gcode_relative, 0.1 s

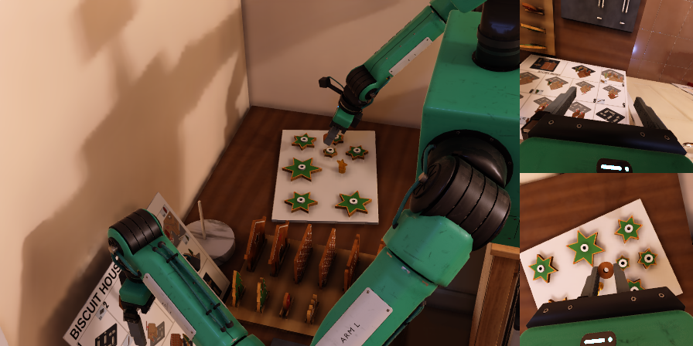R 458 -511 101, 42 1 -91, 0 -100 -1, 27. L 584 324 272, 0 0 -100, 0 100 0, 110. Base. Camera 60 1071 1329, 28 -72 -64, -95 -32 -6

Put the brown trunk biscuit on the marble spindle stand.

T1 G91 G1 X9.5 Y19.7 Z5.4 A0.0 B0.0 C0.0 S20.9
